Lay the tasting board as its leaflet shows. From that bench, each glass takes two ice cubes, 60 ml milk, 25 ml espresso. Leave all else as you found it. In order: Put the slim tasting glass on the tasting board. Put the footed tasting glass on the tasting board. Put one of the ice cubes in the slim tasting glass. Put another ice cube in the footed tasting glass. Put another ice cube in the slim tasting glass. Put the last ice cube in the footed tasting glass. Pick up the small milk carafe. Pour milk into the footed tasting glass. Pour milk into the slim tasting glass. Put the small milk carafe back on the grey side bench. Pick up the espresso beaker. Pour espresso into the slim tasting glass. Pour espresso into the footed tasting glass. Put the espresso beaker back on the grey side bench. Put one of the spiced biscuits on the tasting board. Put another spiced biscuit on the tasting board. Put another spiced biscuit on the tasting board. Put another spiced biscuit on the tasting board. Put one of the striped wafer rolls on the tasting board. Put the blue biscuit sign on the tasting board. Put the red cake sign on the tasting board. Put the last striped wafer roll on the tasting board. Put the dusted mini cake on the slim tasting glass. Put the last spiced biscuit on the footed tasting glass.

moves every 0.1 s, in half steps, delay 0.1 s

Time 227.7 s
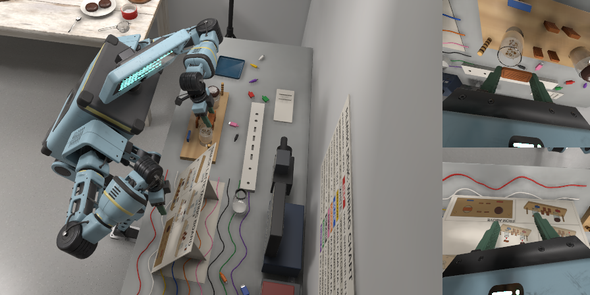C554 R458840437514599502489500599072e396817391 L496838532534594494516500599059e495791612

L483526488
L496518498
hold
hold
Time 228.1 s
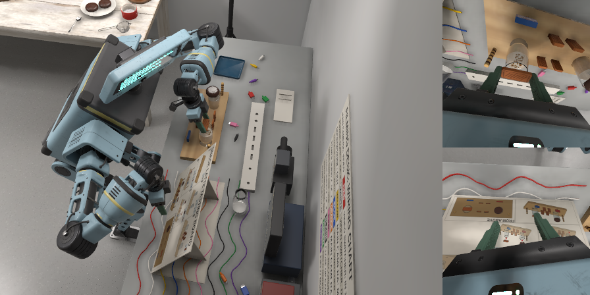C554 R458840437514599502489500599072e396817391 L493842529534594494516500599059e496793606

L500502500
L500504500
L502506500
L500506500
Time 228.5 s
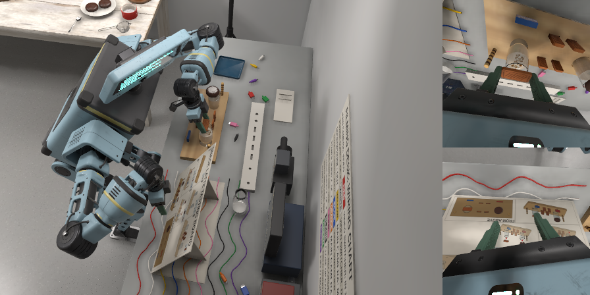C554 R458840437514599502489500599072e396817391 L493843529534594494516501599059e496793606

L500506500
L500506500
L500506500
hold
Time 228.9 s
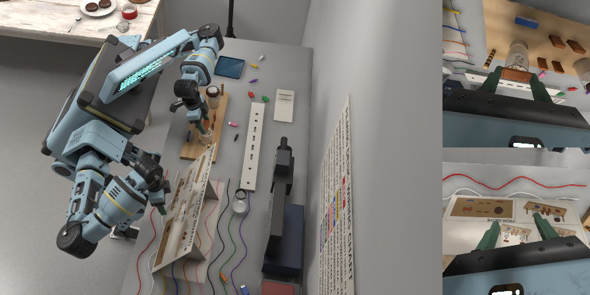C554 R458840437514599502489500599072e396817391 L493844529534594494516500599059e497794606

hold
hold
hold
hold
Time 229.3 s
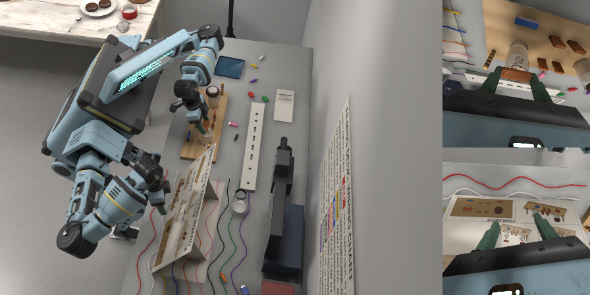C554 R458840437514599502489500599072e396817391 L493844529534594494516500599059e497794606

hold
hold
hold
L500500500500498500513
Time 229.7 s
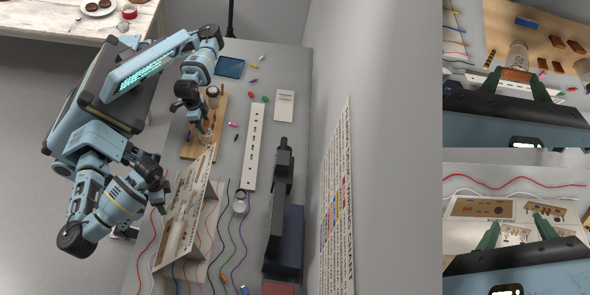C554 R458840437514599502489500599072e396817391 L493844529534594494516500599059e497794606

hold
hold
hold
hold
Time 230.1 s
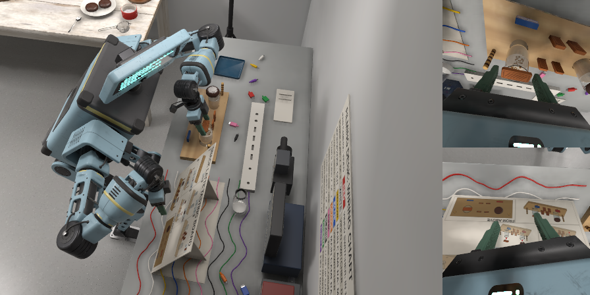C554 R458840437514599502489500599072e396817391 L493844529534594495515500599072e497794606

hold
L494482499
L490462503
L494456515500500502500
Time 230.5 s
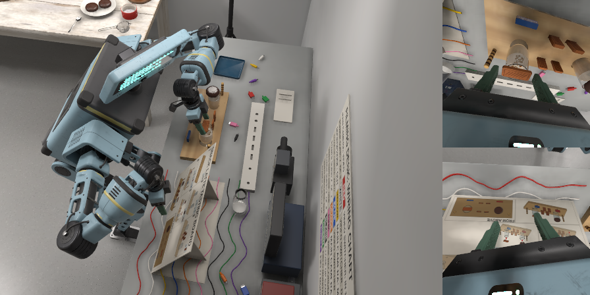C554 R458840437514599502489500599072e396817391 L492841529534594494515501599072e497793606

L505460531500500504500
L514466558501500508500
L517474582503500512500
L514480598502500516500
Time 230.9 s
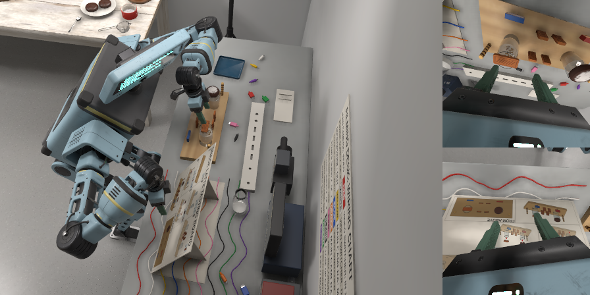C554 R458840437514599502489500599072e396816391 L493833538530595495515501599072e495790613

L507484605502500518500e467514601
L497486608504500519500e459512602
L484484609504500519500
L473484608504500519500
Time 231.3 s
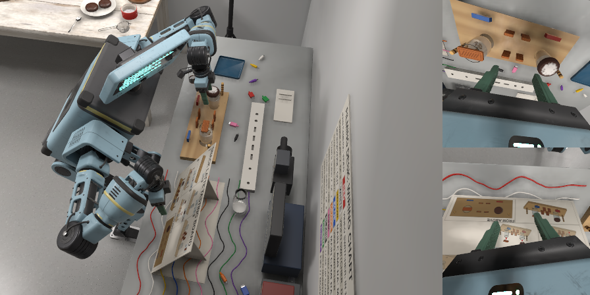C554 R458840437514599502489500599072e396817391 L494830561517599496515501599072e488794635

L461484606504500519500
L448482597504500517500
L439480584503500514500
L437480566503500510500
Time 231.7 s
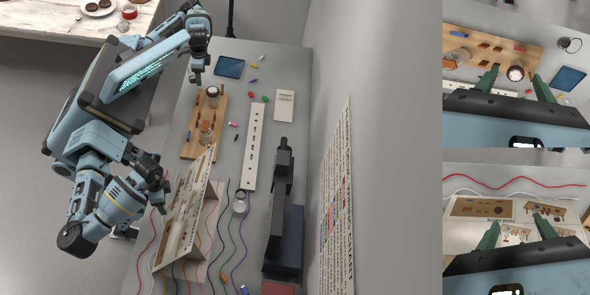C554 R458840437514599502489500599072e396817391 L485826584504600499515501599072e476797654

L443484548503500506500e454494537
L461488528
L479494512
L492498503
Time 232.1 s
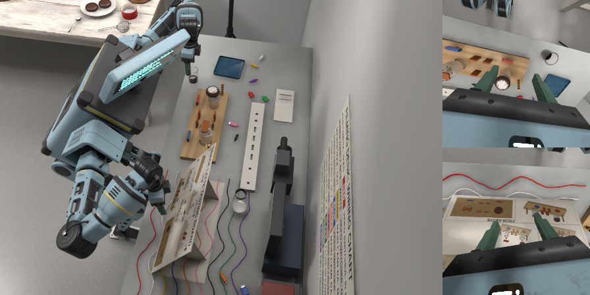C554 R458840437514599502489500599072e396816391 L474823593501600499515500599072e466797664

hold
hold
hold
hold
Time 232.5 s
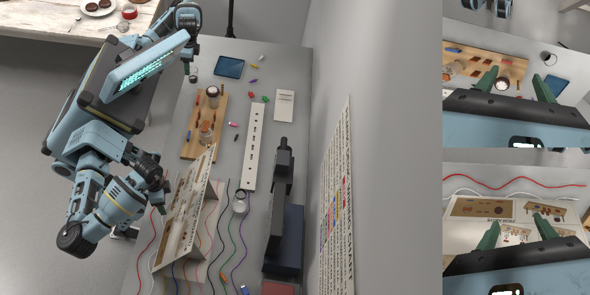C554 R458840437514599502489500599072e396816391 L474823593500600500515500599072e466797664

hold
hold
hold
hold
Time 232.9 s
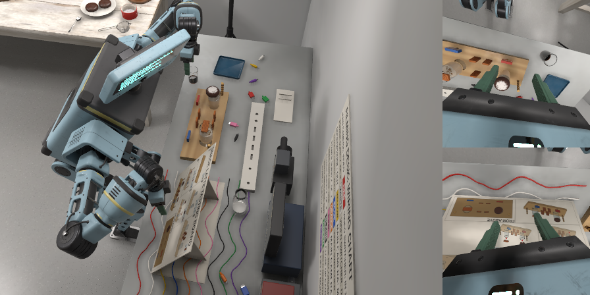C554 R458840437514599502489500599072e396816391 L474823593500600500515500599072e466797664

hold
hold
hold
hold
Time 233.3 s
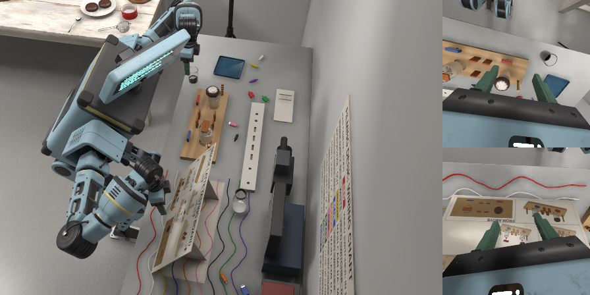C554 R458840437514599502489500599072e396816391 L474823593500600500515500599072e466797664

hold
hold
hold
hold
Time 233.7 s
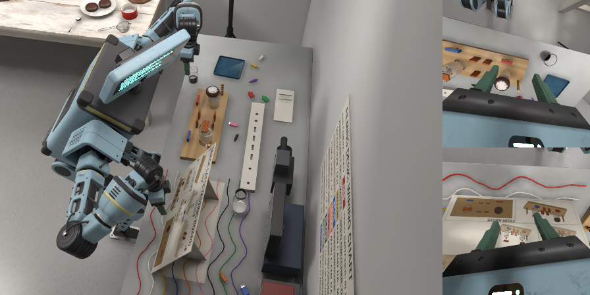C554 R458840437514599502489500599072e396816391 L474823593500600500515500599072e466797664

done
